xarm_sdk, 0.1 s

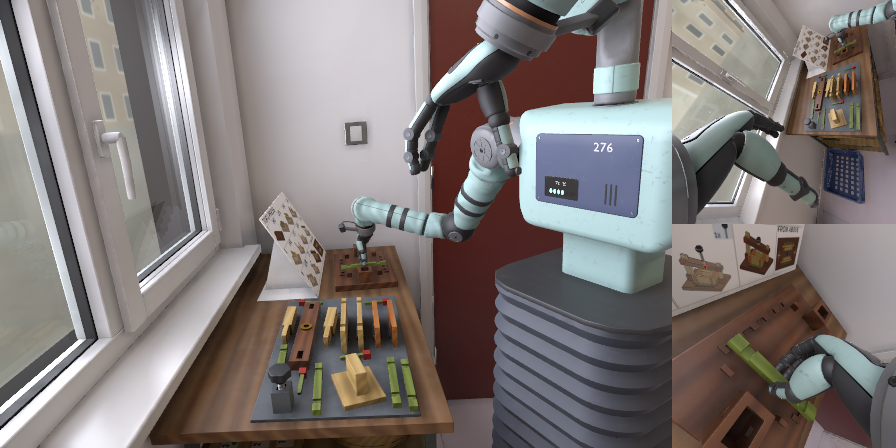R 160 -683 58, 10 25 -96, -39 -88 -27, 11, tips 11 27 105, 19 51 104, 3 51 103. L 479 138 494, 0 0 -100, -34 94 0, 81, tips 13 10 103, 18 -89 104, 3 -90 105. Base. Camera 772 461 557, -40 -88 -27, -90 43 -8
right.set_servo_cartesian([159.8, -683.1, 57.8, -164.2, 0.6, -23.6])
right.set_gripper_position(121)
right.move_thumb(11.3, 26.6, 104.6)
right.move_index(18.6, 50.8, 104.1)
right.move_middle(3.1, 50.6, 103.0)
left.set_servo_cartesian([479.3, 138.1, 493.9, 179.9, -0.1, -160.1])
left.set_gripper_position(850)
left.move_thumb(12.7, 10.3, 103.3)
left.move_index(17.8, -89.0, 104.3)
left.move_middle(3.4, -89.5, 105.2)
base.move(0.0, 0.0, 0.0)

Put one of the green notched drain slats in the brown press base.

right.set_servo_cartesian([159.3, -683.5, 50.0, -164.6, 0.6, -23.6])
right.set_gripper_position(0)
right.move_thumb(11.6, 38.8, 101.2)
right.move_index(18.6, 45.6, 102.3)
right.move_middle(3.5, 45.2, 100.5)
left.set_servo_cartesian([479.3, 138.5, 493.9, 179.9, -0.1, -160.1])
